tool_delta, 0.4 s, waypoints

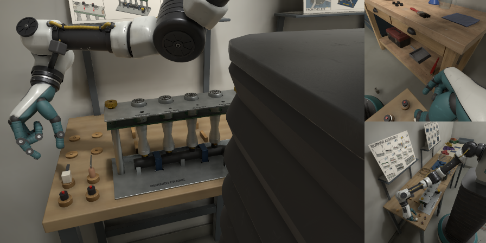R -289 285 470, 40 86 -33, -73 8 -68, 19, tips 15 23 125, 16 70 125, 6 43 74, -10 40 66, -21 39 59. Base. Camera 393, -1 44 90, 100 2 0

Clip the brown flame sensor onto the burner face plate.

R492434560494504493501t500499499i500500500m500500500r500500500l499500499 B500500500
